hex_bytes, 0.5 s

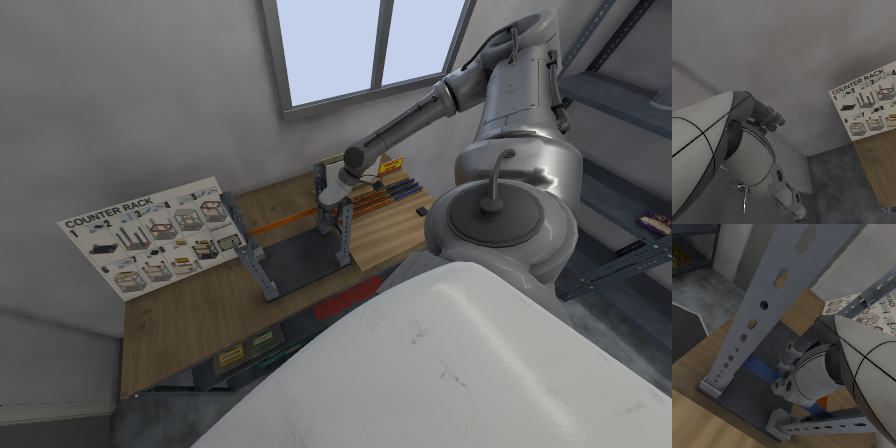R -6 584 450, 2 100 1, -86 2 -51, 0, tips 17 42 134, 25 57 135, 7 56 134, -12 55 131. L -650 157 -10, 0 100 0, 67 0 -74, 104, tips 9 10 133, 25 -112 135, 7 -113 135, -11 -113 131. Base. Head -42 53. Camera 1591, 0 80 60, 100 0 0

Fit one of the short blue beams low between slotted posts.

7FE7878AF800800800FFF8008008008008008008008008008008008008018027FF800800800000800800800800800800800800800800800800800800800800800
